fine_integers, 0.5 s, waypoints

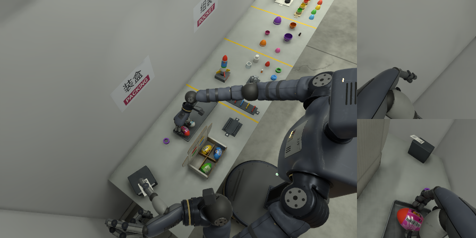R 613 -45 851, -16 7 -98, 44 90 -1, 50, tips 15 15 124, 24 79 125, 7 79 125, -10 40 66, -21 39 60. L 509 433 1486, 99 -11 -2, -11 -97 -22, 96, tips 15 12 123, 23 -106 124, 6 -106 125, -10 -40 66, -22 -39 60. Camera 328 412 2030, 26 -38 -89, -90 -42 -9
61263,-4477,85086,-6780,-28924,-514,4959,1480,1465,12421,2384,7915,12533,680,7932,12548,-960,4021,6617,-2107,3881,5966,50935,43290,148590,-21607,3606,-21346,9600,1505,1228,12299,2321,-10556,12428,592,-10614,12531,-974,-3969,6643,-2154,-3908,6015

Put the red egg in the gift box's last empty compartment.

61256,-4448,83988,-6808,-28943,-527,4785,1484,1749,12421,2383,7668,12534,628,7688,12547,-963,4027,6619,-2084,3874,5967,50921,43329,148590,-21599,3591,-21346,9600,1500,1195,12310,2262,-10563,12425,548,-10616,12531,-978,-3971,6625,-2140,-3909,6011
